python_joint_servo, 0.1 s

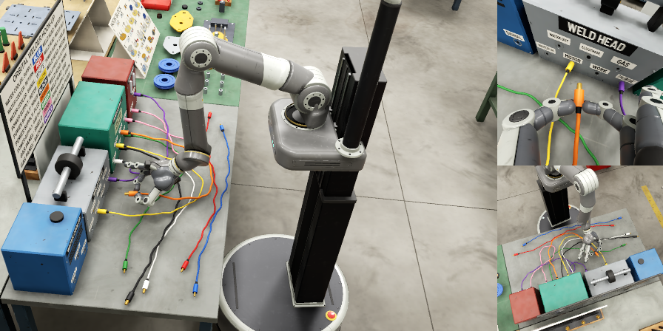R joints -7 60 1 127 23 -65 96, 611 47 85, 75 1 -66, 15 -98 15, 10, tips 0 -20 158, 30 112 167, 0 13 161, -30 126 155. Torso joints 920. Base. Camera 465 1417 1490, -13 -73 -67, -99 8 9
arm.servo_j([-0.115, 1.051, 0.009, 2.211, 0.408, -1.130, 1.677])
arm.gripper.move(0.010)
arm.move_thumb(0.000, -0.020, 0.158)
arm.move_index(0.030, 0.112, 0.167)
arm.move_middle(0.000, 0.013, 0.161)
arm.move_ring(-0.030, 0.126, 0.155)
torso.move(0.920)
base.move(0.000, 0.000, 0.000)

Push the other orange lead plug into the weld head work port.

arm.servo_j([-0.158, 1.054, -0.005, 2.117, 0.528, -0.922, 1.612])
arm.gripper.move(0.000)
arm.move_thumb(0.000, -0.003, 0.147)
arm.move_index(0.030, 0.117, 0.163)
arm.move_middle(0.000, -0.014, 0.142)
